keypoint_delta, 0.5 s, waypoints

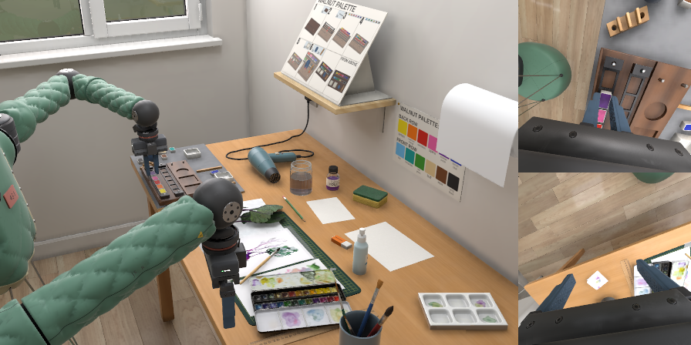R -80 667 847, 0 100 0, -24 0 97, 110. L -380 808 1734, 0 100 0, 92 0 38, 18. Base. Camera 857, -1 43 90, 100 2 0

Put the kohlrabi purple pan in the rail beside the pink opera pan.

R500500501500499499500500499 L500505500484500493517500507 B500500501
